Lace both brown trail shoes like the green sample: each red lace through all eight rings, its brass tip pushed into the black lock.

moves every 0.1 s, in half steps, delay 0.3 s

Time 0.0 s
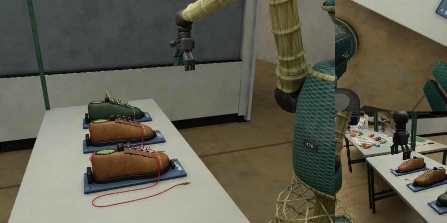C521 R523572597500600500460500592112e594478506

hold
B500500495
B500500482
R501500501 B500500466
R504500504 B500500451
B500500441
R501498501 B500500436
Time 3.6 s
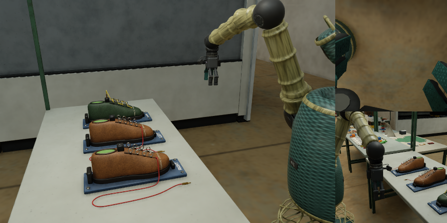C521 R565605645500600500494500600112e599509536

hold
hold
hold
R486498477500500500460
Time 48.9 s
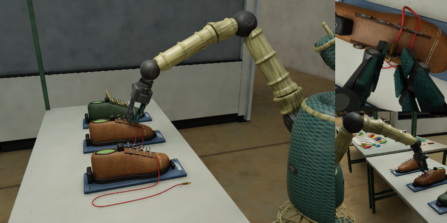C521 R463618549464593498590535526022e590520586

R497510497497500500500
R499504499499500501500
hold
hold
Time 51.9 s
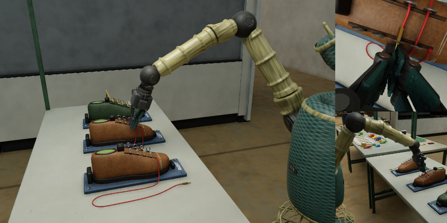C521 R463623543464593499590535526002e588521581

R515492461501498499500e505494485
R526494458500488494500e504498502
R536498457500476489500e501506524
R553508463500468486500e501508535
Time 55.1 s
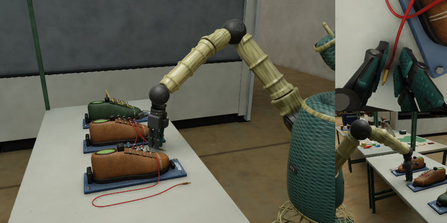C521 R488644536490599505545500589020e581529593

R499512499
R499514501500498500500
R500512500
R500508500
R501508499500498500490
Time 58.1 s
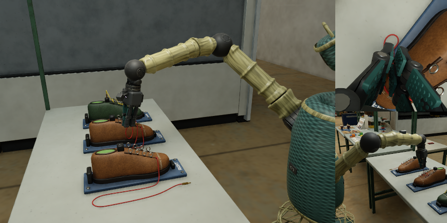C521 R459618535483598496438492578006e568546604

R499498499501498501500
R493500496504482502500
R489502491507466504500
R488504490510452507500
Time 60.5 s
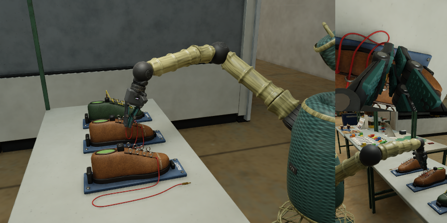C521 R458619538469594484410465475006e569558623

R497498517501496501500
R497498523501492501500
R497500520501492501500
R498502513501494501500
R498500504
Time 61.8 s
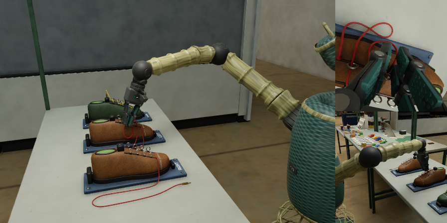C521 R457619543469594483412465469012e570560626

R505478511479494492500
R500488517471492489500
R498492518466488488500
R498492521464488488500
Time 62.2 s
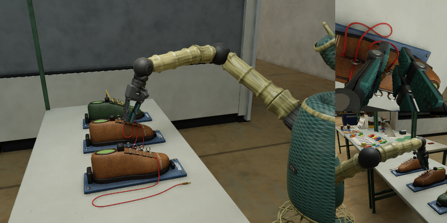C521 R459615544470593479412464469016e572561629

R495498521462490489500
R494506520462490489500
R494510517465490489500
R493514510473492492500
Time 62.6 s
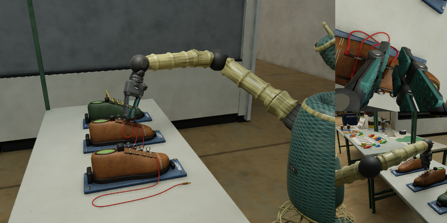C521 R459612548480587455411465471016e572571637

R494514506485496495500e491540511
R497508503493498498500e496524507
hold
hold
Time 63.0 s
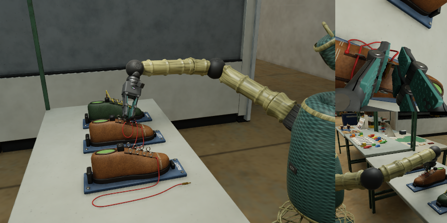C521 R457614552490575434410465474016e570584643

hold
R500500497
R500500497
R500500494
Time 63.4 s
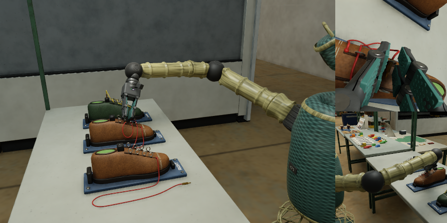C521 R457616553491572432410465474016e569587644

hold
hold
hold
R496506498
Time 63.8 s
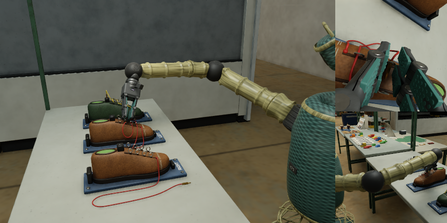C521 R457616552491573432410465474016e569587644

R492514497497500500500
R493514496
R497508497
hold
R501502499500500500484
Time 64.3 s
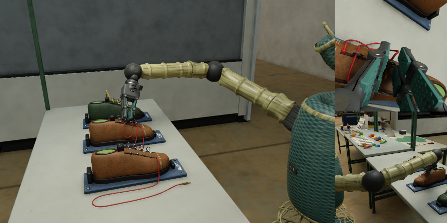C521 R456617552491572431410465474016e568587643

R500502500
hold
hold
R500498500503502500500
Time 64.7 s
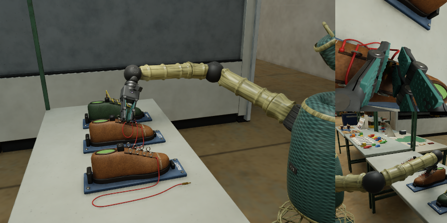C521 R455618552491572431410464474015e568588643

R500492506517506503500
R500488511530510508500
R498492510535514511500
R496502510535514511500
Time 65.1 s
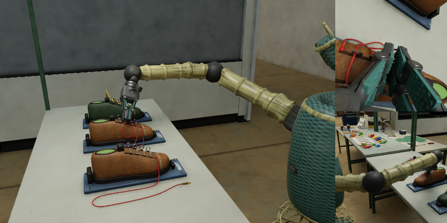C521 R455618552491572431410465475006e568588643

R496506507522508506500
R497504503
R499502501
R499500499500500500510
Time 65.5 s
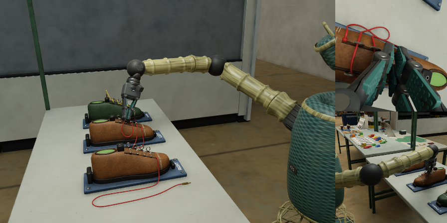C521 R454618554480585451410464474006e571577640

R499500499500500500506
hold
R501500499
R503500497499500499500
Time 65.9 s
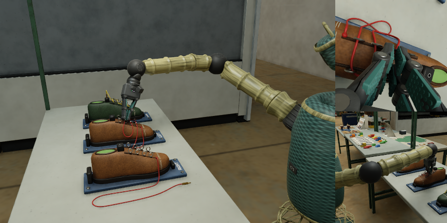C521 R454618555479586454410464474009e571575639

R503500492487496495500
R505500487476490492500
R505502487470488492500
R506500486472488494500
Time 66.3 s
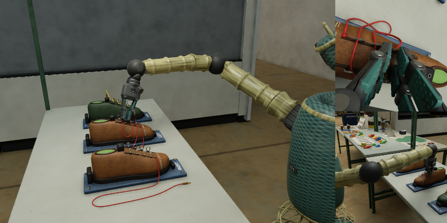C521 R454619555479586454410465474012e571576639

R506498486483492497500
hold
hold
R500500497499500499500
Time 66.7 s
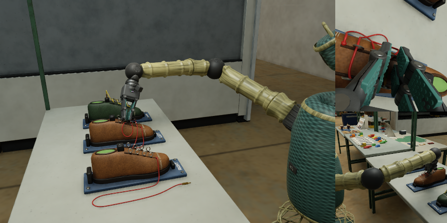C521 R455618553488576437410464475012e569584642

hold
R500500503
R501500501e500506503
Re500506503
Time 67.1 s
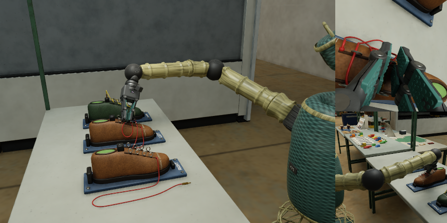C521 R455618552489575434410464474012e569585642

hold
hold
R503500497
R504502499503500500488
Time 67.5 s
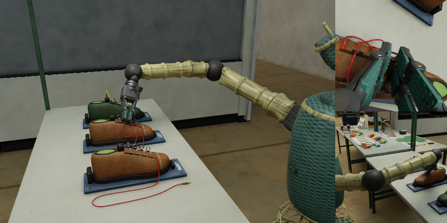C521 R455618552489575434410465474012e569586643

R503502497
hold
hold
R499498499
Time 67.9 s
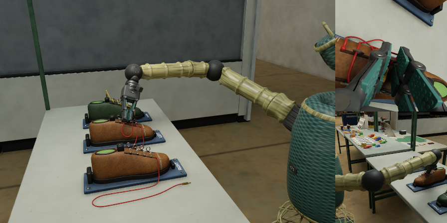C521 R456619552489575435410465474012e569586643

R497496500506502503500
R494494500511504503500
R494494506515506505500
R495496515515506505500
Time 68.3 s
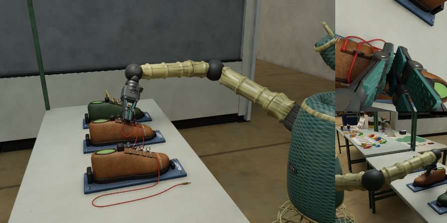C521 R456619552489575435410465474006e569585643

R495500518511506503500
R494502520508504503500
R492502521
R494502522506504503510
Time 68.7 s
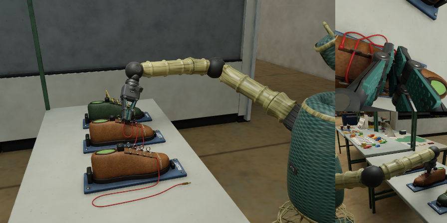C521 R455618551485580442410465473006e569581641

R494502522504504502508
R497502517
R499500501
R500496492507502502500
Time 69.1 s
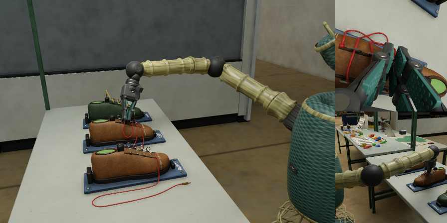C521 R455618552484581444410465474006e570580641

R506484494528510506500
R511474500549518514500e521418467
R504474516548518515500
R492490538538514511508
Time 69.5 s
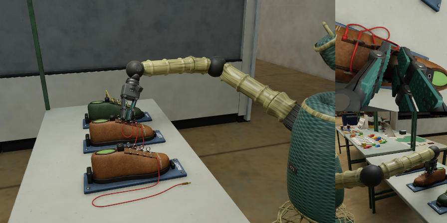C521 R454618555483583447410465475014e570579641

R483502555527510508500
R485500553518506505500
R489500541511504503500
R487508527508504503500
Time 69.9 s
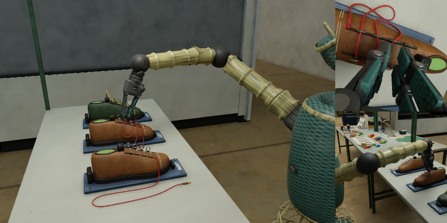C521 R454615559470593478410464474020e574565634

R490512512e493506498
R496508498
R499504496
R501500499
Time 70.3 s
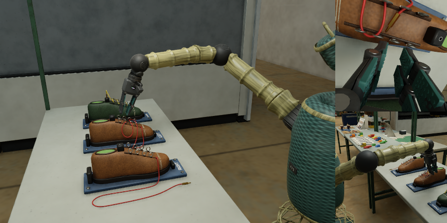C521 R451616568466593488410464474022e575563634

hold
R501498499
R500498497501500499500
hold
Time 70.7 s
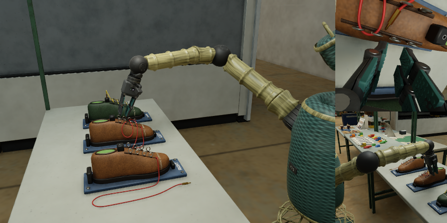C521 R450617568466593489410464474022e574564634

R500500497500500500494
R500500500
hold
hold
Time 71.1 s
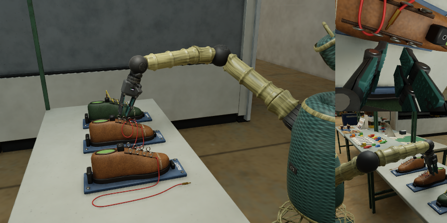C521 R450617568467594489410465474022e574563633

R503492500
R506480506
R508472509
R510470504
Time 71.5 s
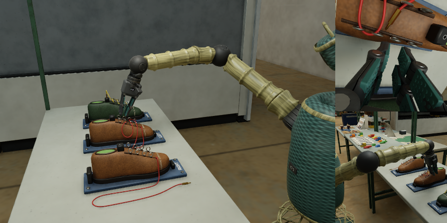C521 R450617568466594489410465474016e574563634

R510482490
R512496469
R515504455497498500500e496498493
R518506447492496497500e493508498
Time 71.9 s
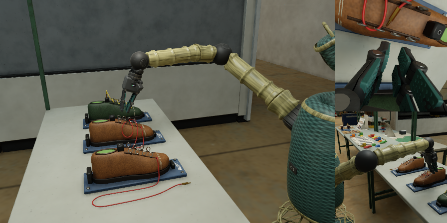C521 R452612570466593489410465474016e576562634

R518506455480494494500
R515506464468488489500
R512506472459484489500
R508506479456484489500
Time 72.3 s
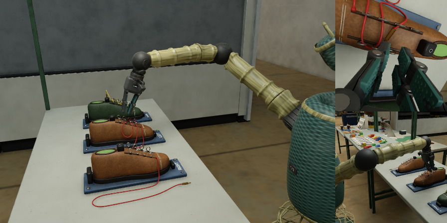C521 R455612561467593486410465474016e575561633

R507506485458484488500
R504508490458482488500
R500512497461484491500
R499514501468488492500
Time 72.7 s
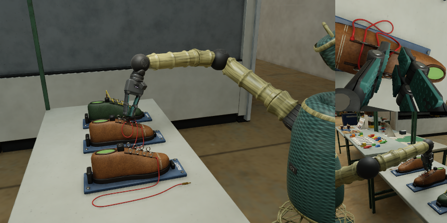C521 R458613554477588458410465474016e574571639

R498510504480494494500
R500504500492498497500
hold
hold
